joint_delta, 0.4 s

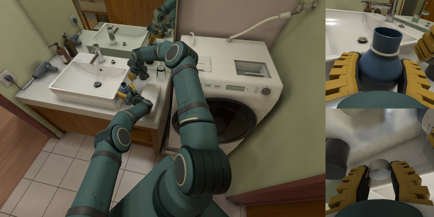R joints 38 64 27 60 -42 38 -20, 713 -418 736, 37 9 -93, -25 97 0, 31. L joints -37 111 14 37 38 -66 130, 661 -307 725, 99 0 -10, 0 -100 1, 57. Torso joints 17. Camera 62 -50 1403, 41 -40 -82, -69 -72 0

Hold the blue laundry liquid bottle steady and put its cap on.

R505406538558514560498495 L500500500501500500500483
